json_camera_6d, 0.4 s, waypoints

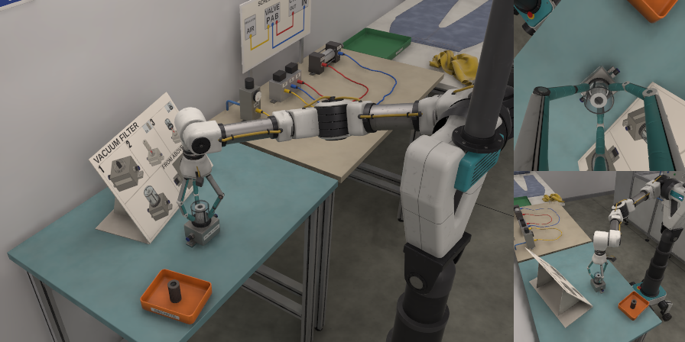R -162 121 1548, 2 81 58, -96 -15 24, 44, tips 0 -28 198, 23 14 199, -25 17 199. Camera 1079, -3 -81 -58
{"arm": {"position": [-0.162, 0.121, 1.548], "rotation": [-0.289, 0.559, -0.777, -0.957, -0.154, 0.244], "gripper": 0.044, "thumb": [0.000, -0.028, 0.198], "index": [0.023, 0.014, 0.199], "middle": [-0.025, 0.017, 0.199]}}

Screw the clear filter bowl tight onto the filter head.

{"arm": {"position": [-0.160, 0.120, 1.549], "rotation": [-0.948, 0.205, -0.243, -0.317, -0.546, 0.776], "gripper": 0.029, "thumb": [0.000, 0.003, 0.188], "index": [-0.021, -0.011, 0.178], "middle": [0.017, -0.012, 0.179]}}
